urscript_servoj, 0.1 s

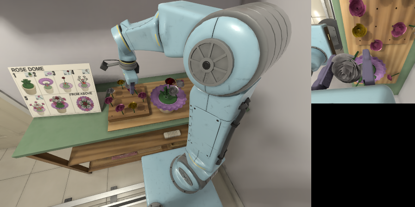R joints -23 7 3 102 -15 79 81, 430 207 1037, 1 15 -99, 98 17 4, 51. Torso joints 386. Camera 15 168 1369, 62 -13 -77, -21 -98 0
servoj([-0.4051, 0.1268, 0.0524, 1.7749, -0.2586, 1.3786, 1.4103])
rq_move(75)
set_torso([0.386])

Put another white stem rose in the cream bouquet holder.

servoj([-0.3575, 0.0887, 0.0207, 1.7839, -0.4271, 1.5073, 1.2181])
rq_move(108)
